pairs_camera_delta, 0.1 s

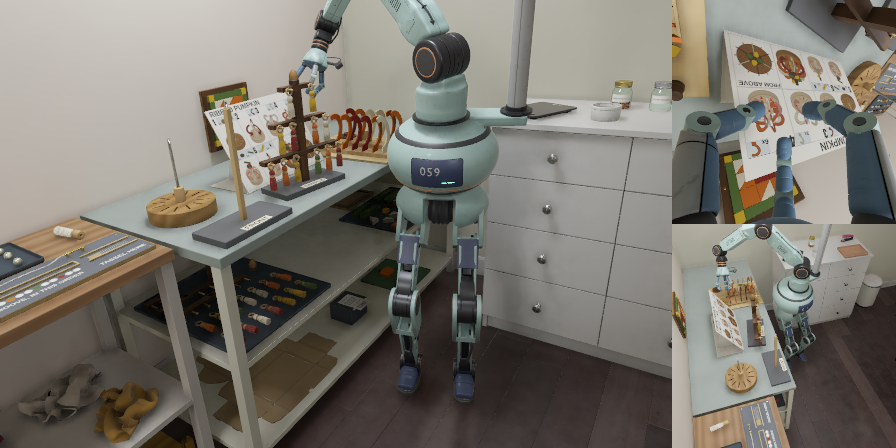R -104 -471 1765, -28 96 2, -68 -19 -70, 44, tips 0 -30 146, 26 15 146, -26 15 147. Base. Camera 1283, -7 -91 -40

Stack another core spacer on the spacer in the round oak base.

position x=+37 y=-12 z=+39 rotation rx=+0.0 ry=-1.1 rz=+0.0 thumb thumb_x=+0 thumb_y=+0 thumb_z=+0 index index_x=+0 index_y=+0 index_z=+0 middle middle_x=+0 middle_y=+0 middle_z=+0 | base forward=+0 left=+0 turn_left=+0.0
